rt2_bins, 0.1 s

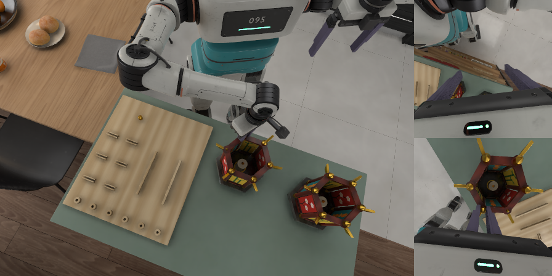R 426 -55 1017, -1 0 -100, 43 -90 0, 17. L 242 236 1183, 0 0 -100, 0 100 0, 128. Base. Camera 674 -260 1772, -32 10 -94, 16 99 5

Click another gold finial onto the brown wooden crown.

0 128 128 128 128 128 128 188 128 128 128 128 128 128 0 128 128 128
